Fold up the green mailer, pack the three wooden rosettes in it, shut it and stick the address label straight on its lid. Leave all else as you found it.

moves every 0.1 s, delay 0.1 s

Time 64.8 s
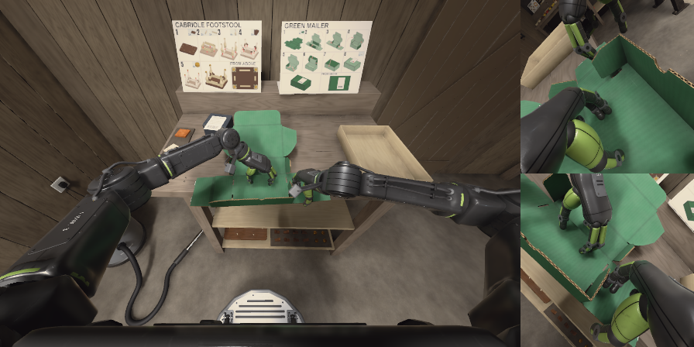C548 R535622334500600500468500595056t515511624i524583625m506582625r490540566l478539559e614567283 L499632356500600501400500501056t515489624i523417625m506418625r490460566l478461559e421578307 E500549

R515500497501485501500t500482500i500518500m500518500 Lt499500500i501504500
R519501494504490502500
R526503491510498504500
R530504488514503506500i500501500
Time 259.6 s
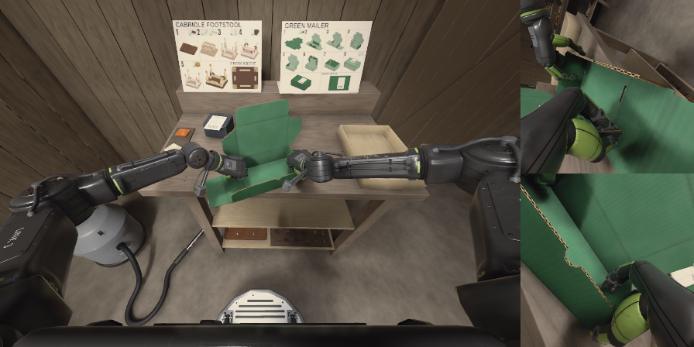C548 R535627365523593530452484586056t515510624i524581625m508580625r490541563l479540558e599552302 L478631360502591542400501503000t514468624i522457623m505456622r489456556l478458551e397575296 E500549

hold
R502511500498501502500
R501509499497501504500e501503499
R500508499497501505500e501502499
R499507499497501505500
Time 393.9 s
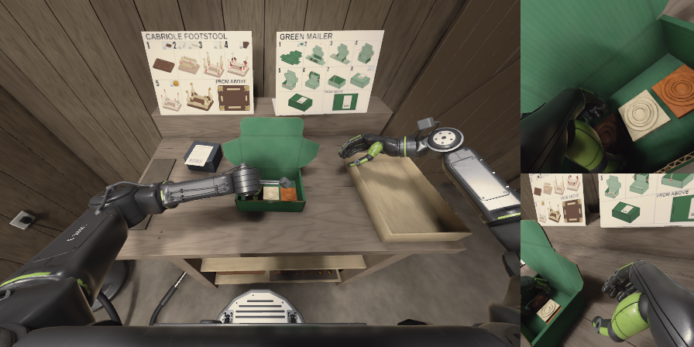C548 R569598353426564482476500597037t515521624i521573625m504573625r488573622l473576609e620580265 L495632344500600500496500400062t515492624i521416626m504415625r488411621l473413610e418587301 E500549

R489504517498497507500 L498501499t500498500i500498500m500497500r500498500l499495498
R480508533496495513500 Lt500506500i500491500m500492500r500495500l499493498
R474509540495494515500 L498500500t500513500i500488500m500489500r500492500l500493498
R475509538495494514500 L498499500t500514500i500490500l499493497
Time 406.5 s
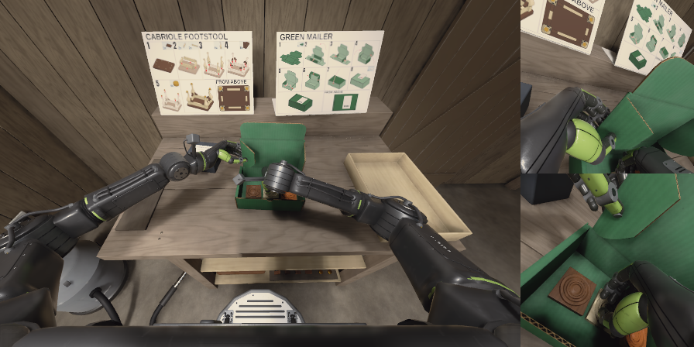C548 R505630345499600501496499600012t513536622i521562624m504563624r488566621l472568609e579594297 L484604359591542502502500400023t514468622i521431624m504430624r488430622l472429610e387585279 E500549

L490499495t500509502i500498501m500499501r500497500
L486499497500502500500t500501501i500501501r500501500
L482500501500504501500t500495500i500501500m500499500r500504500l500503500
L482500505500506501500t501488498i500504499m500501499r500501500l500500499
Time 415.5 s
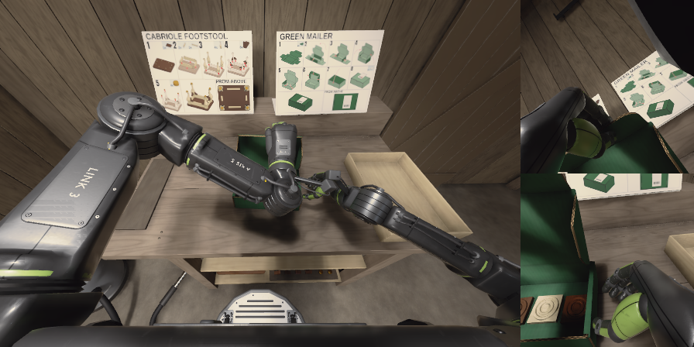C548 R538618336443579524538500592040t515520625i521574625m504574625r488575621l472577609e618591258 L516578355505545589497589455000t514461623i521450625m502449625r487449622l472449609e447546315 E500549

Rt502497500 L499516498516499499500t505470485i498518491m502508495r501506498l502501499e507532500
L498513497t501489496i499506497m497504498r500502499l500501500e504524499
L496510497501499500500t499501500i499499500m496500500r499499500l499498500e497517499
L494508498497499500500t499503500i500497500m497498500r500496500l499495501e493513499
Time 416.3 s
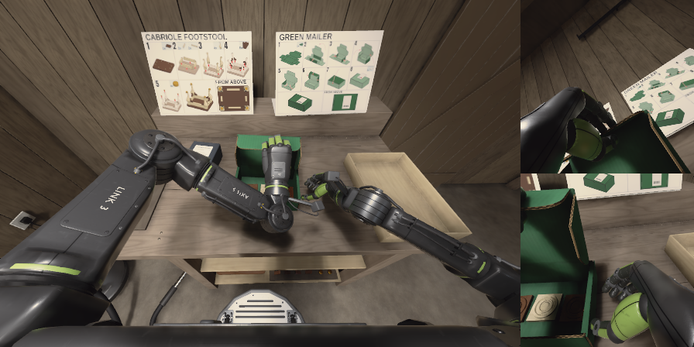C548 R538619336443579524538500592042t516518625i521574625m504574625r488575621l472577609e617592257 L514586352505532595499595468023t515473624i521435626m501435626r486435622l472437609e444561314 E500549

L493505497497499500500i499483496m503483497r502492499l500491500e491509499
L494505496497500500500i500498500m502498500r501500500l500495499e492510498
L495505497496500500500i501506503m501505502r500502500l501496499e491510498
L495508501491499500500i501508503m500508502l501497499e489513497
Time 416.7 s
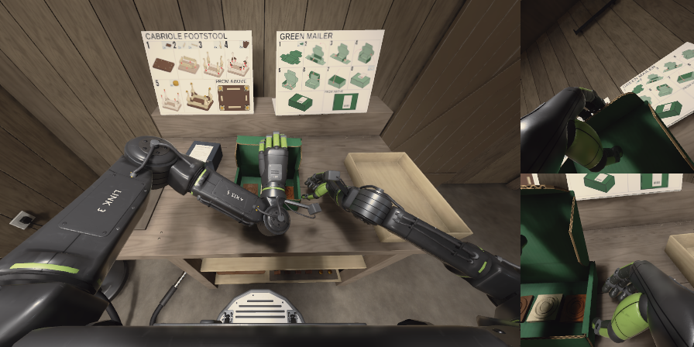C548 R538619336443579524539500592040t515519625i521574625m504574625r488575621l472577609e617592257 L512589351505537593498593464052t515483624i521416623m504417624r488420621l472421609e440565313 E500549

L497512505485499501500r500504500e487516496
L498513509482500501500i500505500m500506500r500504500l500501500e486514496
L497511509484500501500i499507500r500504500e488509497
L497501497494500500500i499508500m500510499r500502500e494513496
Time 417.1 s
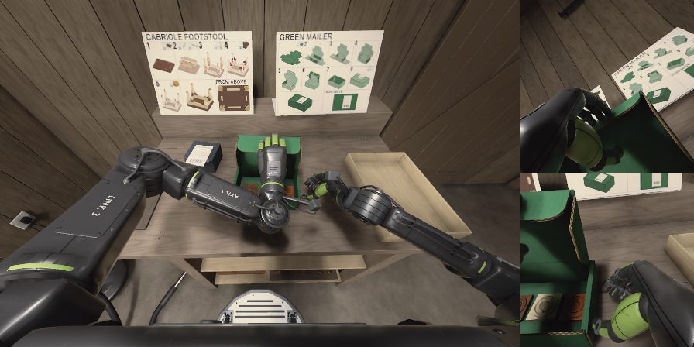C548 R538619336443579524539500592040t515519625i521574625m504574625r488575621l472577609e617592258 L512592353505554584497584446052t515484624i521419625m504416626r488423622l473420609e435569312 E500549

L497490481505500500500i499507500m500511499r500499500e498520494
L497484468506499500500i500505500m500508499e501524493
L497484462m500505499e503527491
L497487459498499500500i500501500e506532488
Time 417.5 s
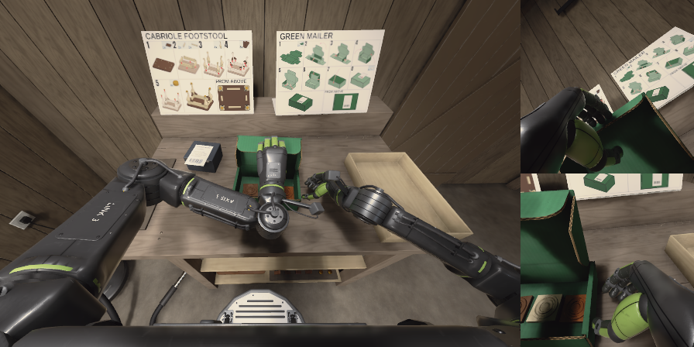C548 R538619336443579524539500592040t515519625i521574625m504574625r488575621l472577609e618591257 L511588343504552585497586448043t515484624i521426626m504426625r488423622l473420609e435579309 E500549

L496490461495500500500t500499501l500501500e507533486
L494489476493503500500t500499500i500499499m500498500r500501500e498524488
L491486494491506500500i500498500m500496501e486512492
L488484509488509499500i500497500e474500496
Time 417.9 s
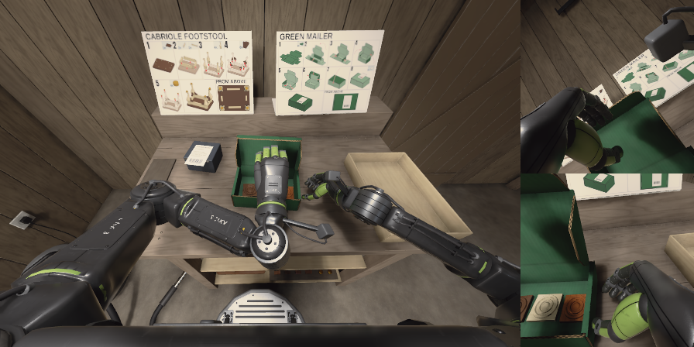C548 R538619336443579524539500592040t515519625i521574625m504574625r488575621l472577609e617592257 L509583331507559581496581441041t515483624i521426625m504427625r488423622l473421609e433589304 E500549

L487483517487511498500e468490499
L488481520488512498500m500499500e466484500
L488481520488512498500e467482499
L488481519487512498500e469481498
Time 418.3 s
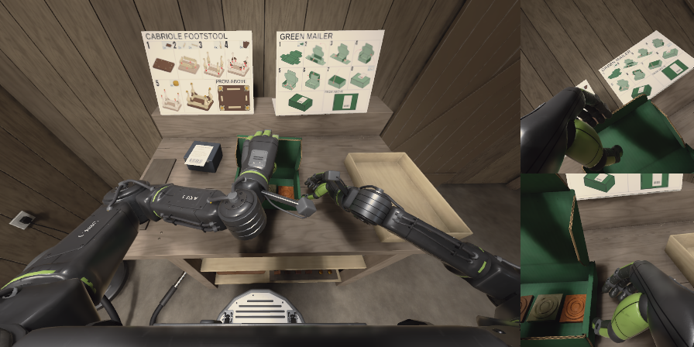C548 R538619336443579524539500592040t515519625i521574625m504574625r488575621l472577609e618592257 L505576337520573565486568428044t515482624i521424625m504424625r488423622l473421609e419583303 E500549

L488482519487512498500e471479497
L488482520487512498500
L488482520487512497500
L488482520487512497500
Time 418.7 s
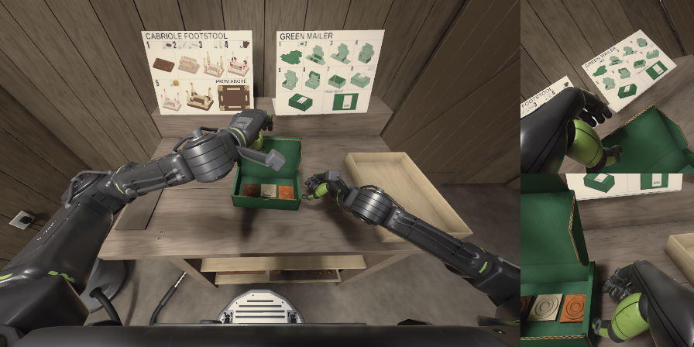C548 R538619336443579524539500592040t515519625i521574625m504574625r488575621l472577609e618591257 L501569346532583545474553419044t515482624i521424625m504424625r488423622l473421609e408574302 E500549

L489483519488511498500
L493489511492506498500
L497496502497502499500
hold
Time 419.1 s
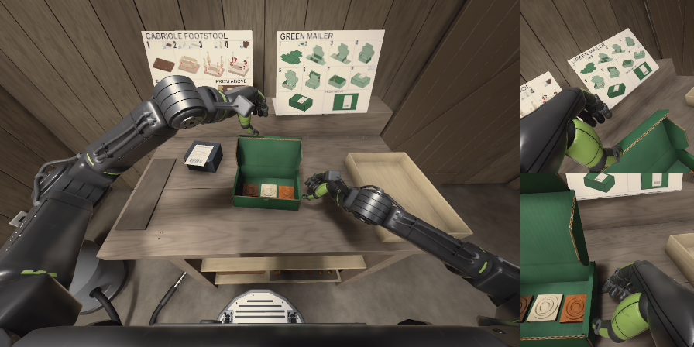C548 R538619336443579524539500592040t515519625i521574625m504574625r488575621l472577609e618591257 L498564352540588527465542416044t515482624i521424625m504424625r488423622l473421609e405569302 E500549

L500499499
L500499499
R499497499 L500500499500499501500
R499488500500502500500 L501501502497495504500
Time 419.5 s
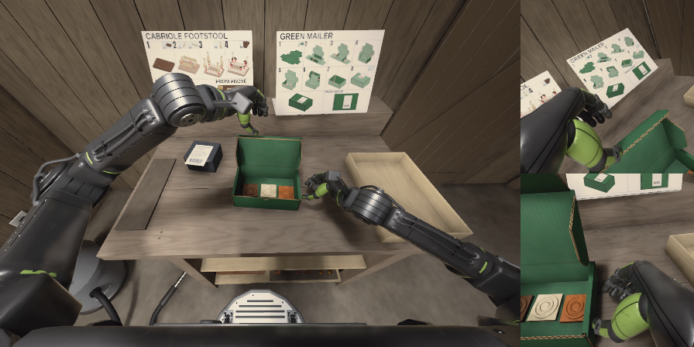C548 R538618336443579524539500592040t515519625i521574625m504574625r488575621l472577609e618591257 L498564352539588528465542416044t515482624i521424625m504424625r488423622l473421609e405569302 E500549

R498481501500503500500 L502503506493490508500
R493490502 L503504508491487510500
R488502501 L503503508491487511500
R490510500 L503503507492487511500
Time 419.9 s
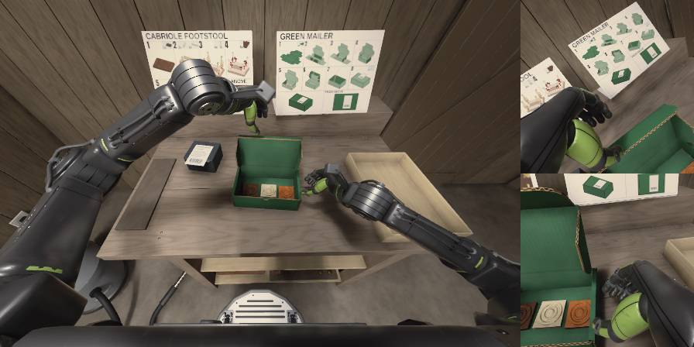C548 R536615337444579525541500591040t515519625i521574625m504574625r488575621l472577609e615594260 L499566355522595522476527407044t515482624i521424625m504424625r488423622l473421609e415562308 E500549

R495512499 L502504507492487511500
L502504508492488511500
R499503499 L502504507492489510500
L501502504495493506500
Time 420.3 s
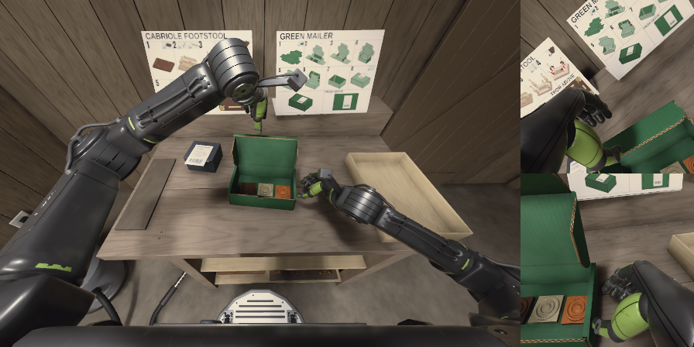C548 R535618337444579525541500591040t515519625i521574625m504574625r488575621l472577609e614596260 L499569359503599512490512401044t515482624i521424625m504424625r488423622l473421609e427555312 E500549

L499499500499497502500
hold
L498499499
hold
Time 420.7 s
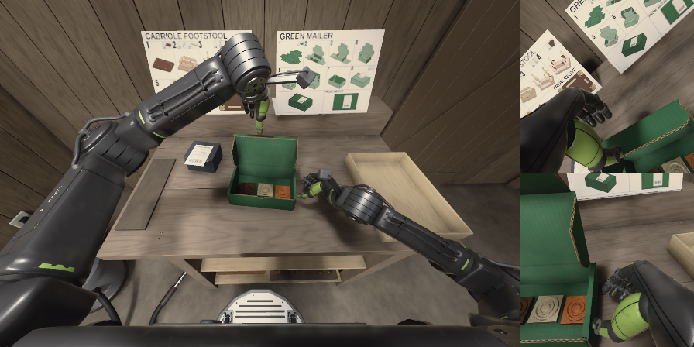C548 R535618337444579525541500591040t515519625i521574625m504574625r488575621l472577609e614596260 L499569359501599511493511401044t515482624i521424625m504424625r488423622l473421609e428554313 E500549

hold
hold
L499500500
hold
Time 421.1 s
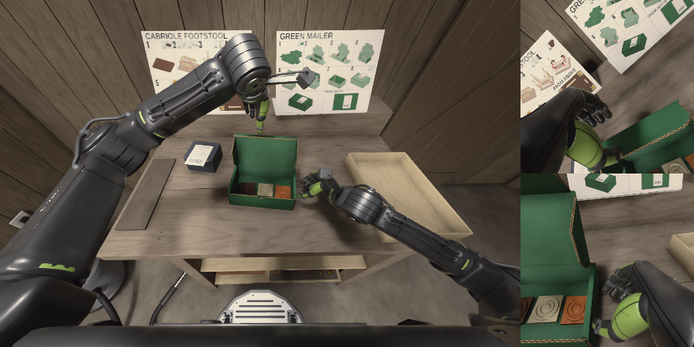C548 R535619337444579525541500591040t515519625i521574625m504574625r488575621l472577609e614596260 L499569359501599511493511401044t515482624i521424625m504424625r488423622l473421609e428554313 E500549

hold
hold
R502490496500502500500 L498499498
R505482495500504500500e504492503 L498499497500501500500
R501481497 L497499497
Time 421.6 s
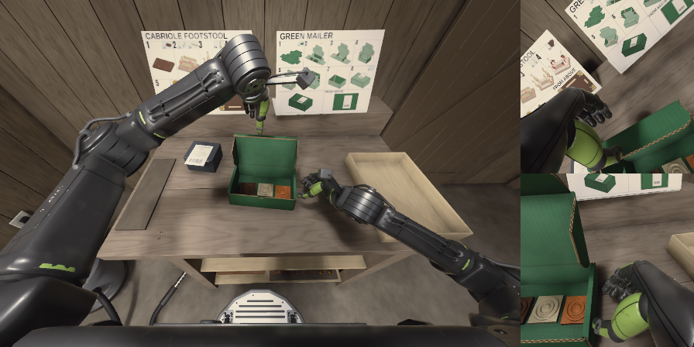C548 R535616336444579526543500590040t515519625i521574625m504574625r488575621l472577609e615594260 L499569359501599511493511401044t515482624i521424625m504424625r488423622l473421609e428554313 E500549

R493484499 L497500497500501500500
R488490500 L497500497500502500500
R487497500 L497500497
R491504500 L497500497500501500500
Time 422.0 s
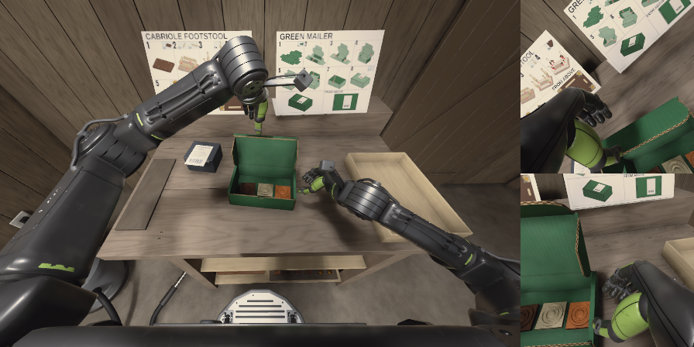C548 R533611336445579527544500590040t515519625i521574625m504574625r488575621l472577609e612596264 L498570358501599511490511401044t515482624i521424625m504424625r488423622l473421609e426555312 E500549

R496509499
R498512498 L499499498
R499511499
R499510499
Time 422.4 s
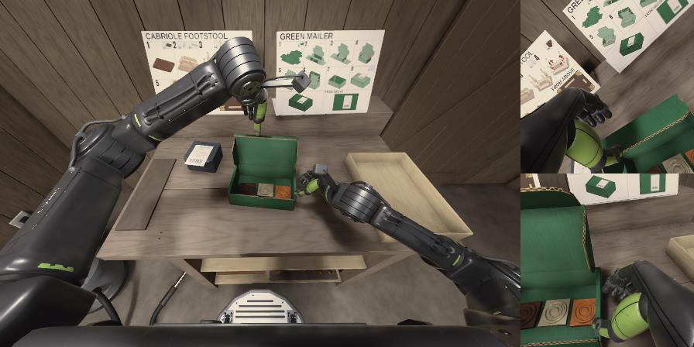C548 R531615336444578527544500590040t516519625i521574625m504574625r488575621l472577609e611598263 L498570358501599511490511401044t515482624i521424625m504424625r488423622l473421609e426555312 E500549

R499512500
R498512501
R497511501t494500500
Rt491500500
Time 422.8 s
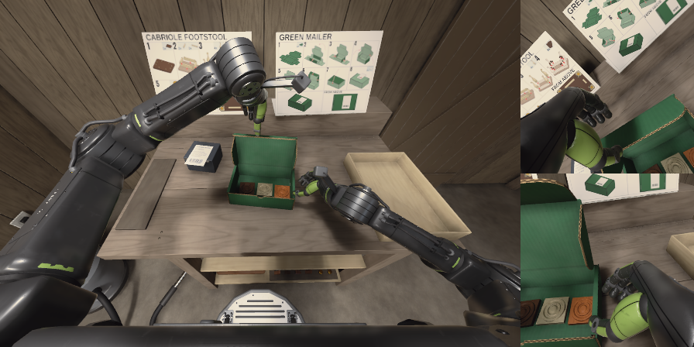C548 R532616337443578527544501590040t521519624i521574625m504574625r488575621l472577609e611598263 L498570358501599511490511401044t515482624i521424625m504424625r488423622l473421609e426556313 E500549

Rt490500500
Rt489500500
Rt488500500
Rt487500500 L498499501
Rt487500500
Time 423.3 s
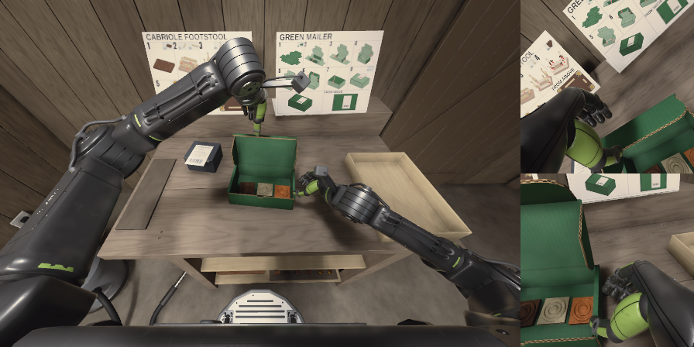C548 R531616337443578527544501590040t520519624i521574625m504574625r488575621l472577609e611598263 L498570359501599511490511401044t515482624i521424625m504424625r488423622l473421609e426556313 E500549

Rt486500500 L498499501
Rt486500500
Rt485500499
Rt484500499
L499507500497501500500
Rt484500499 L499520501493501500500
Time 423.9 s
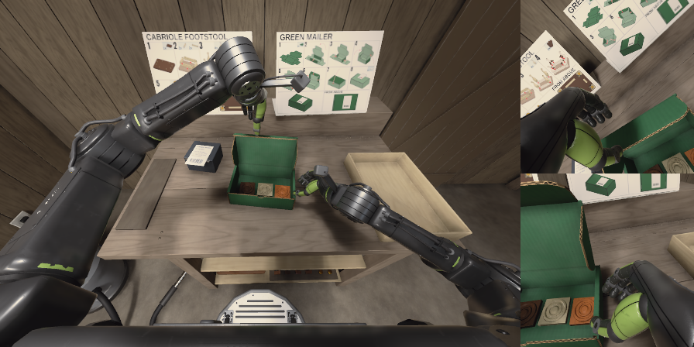C548 R531616337443577527544501590040t518520624i521574625m504574625r488575621l472577609e611598263 L497571359501600509489509401044t515482624i521424625m504424625r488423622l473421609e426556313 E500549

Rt483500499 L499526500490500501500
Rt483499499 L499524497489500501500
Rt483499499 L498521494491500501500t501497500i500502500m500501500r500502500l499502500e499507499
Rt482499498 L498518492497500500500t501491499i500504499m500502499r500505500l499506500e495507498
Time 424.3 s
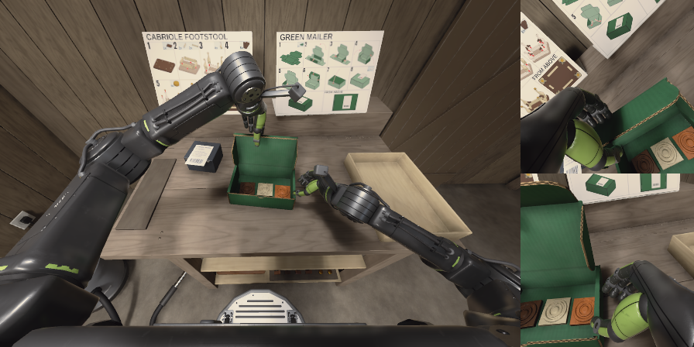C548 R531615337443577527544501590040t517519625i521574625m504574625r488575621l472577609e611598263 L497581357500600495489495401044t515483624i521424625m504424624r488424622l473422609e427560313 E500549

L498519490503500500500m500502500r500505500
Rt481499498 L498525490506500500500t501489499i500503500
L498530491507500500500t500495500m500498503
L499534491505500500500
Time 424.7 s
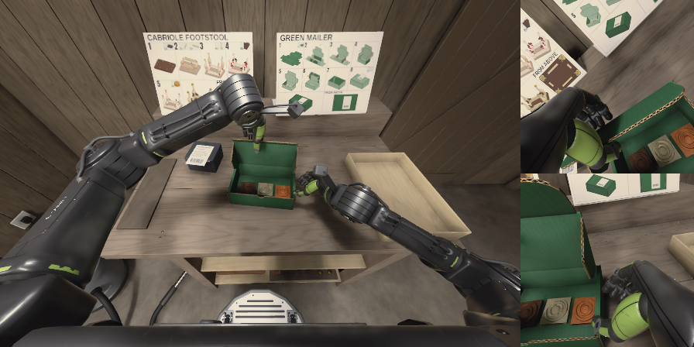C548 R531615338443577528544500590038t516522624i521574625m504574625r488575621l472577609e611598264 L497586353501600506489506401028t516475623i521428625m504438616r488429621l472427609e423565312 E500549

Rt481496498 L500536489505500500500t500495500i500504500m500491509r500503500l500503500
L502535488509500499500t500492499
Rt482494498 L505531488514500498500t501492498i500504499m499485511
Rt487492499 L506524488516500498500t500494499i500504499m499496503r500504500l500504500
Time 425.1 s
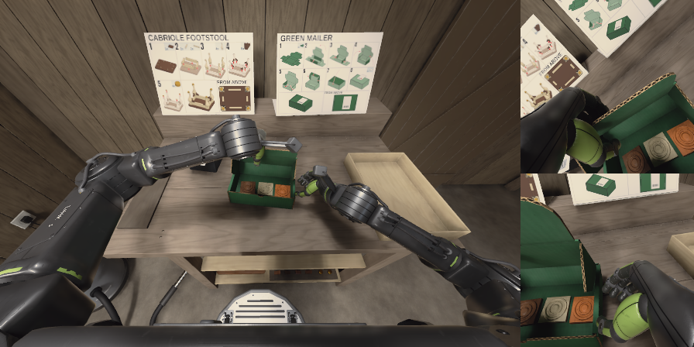C548 R531618337444579526544501590040t500519622i521574625m504574625r488575621l472577609e611599263 L498596347502597523489523403025t516470623i521431625m504430625r488431622l472430609e419573308 E500549

Rt509499502 L504516483517500498500m500504500r500501500
Rt515501502 L503516481518500498500t499500501i500504500m500503500r500501500e499516493
Rt513503501 L503518482518500498500t500502501i500503500r500501500e500517493
Rt515502501 L505518484517500497500t500504501i500502500r500501500l501501500e503519493
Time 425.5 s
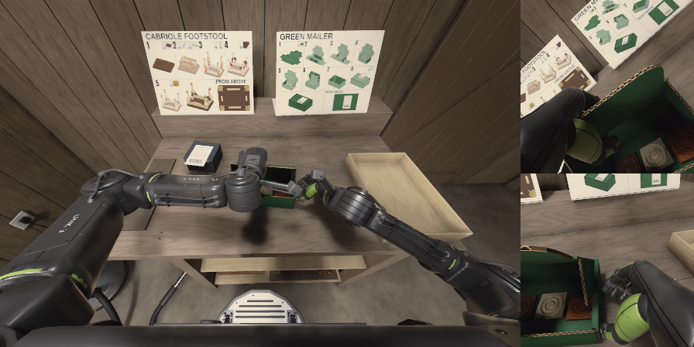C548 R532619336445579527544500590040t505519623i521574625m504574625r488575621l472577609e611599262 L499603341504587549490549414023t515469623i521431625m504431625r487432622l472433609e418580304 E500549

Rt514500501 L505515488513500498500t500504501i500501500
Rt515500501 L503507493506500499500m500501500
Rt512499501 L501502497t500503501i500501500
Rt510499501 Lt500502500
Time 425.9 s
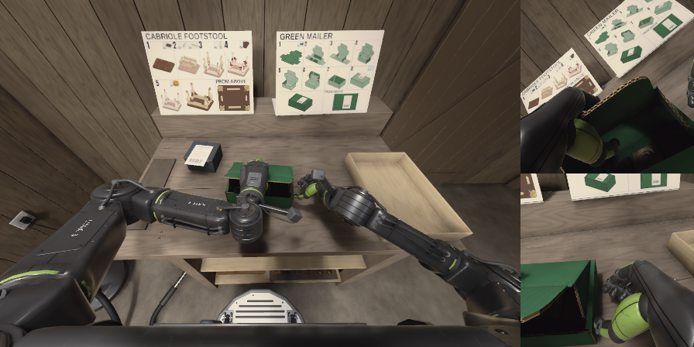C548 R532619336445579527544500590039t516521624i521574625m504574625r488575621l472577609e611599262 L500606339506580559492560420028t515473624i520430625m504430626r487432622l473434609e419584303 E500549

Rt508498501 Li500501500
R502496499 Lm500501500r500501500
R509493499t505498500 L500501497498500500500t500499500i500501500m500501500r500501500
R515491498t503498500 L500501496497500500500t500502500i500497500m500497500r500497500l500497500
